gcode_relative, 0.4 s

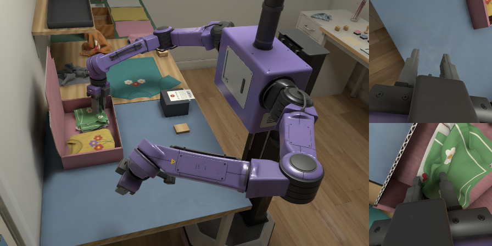R 598 -303 39, 10 9 -99, 72 69 13, 32. L 571 254 187, 24 -42 -87, -57 -79 22, 39. Base. Camera 631 825 896, -28 -71 -64, -95 31 7

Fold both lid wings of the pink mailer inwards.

T1 G91 G1 X-3.0 Y-2.6 Z1.2 A-0.6 B0.9 C0.0 S37.8
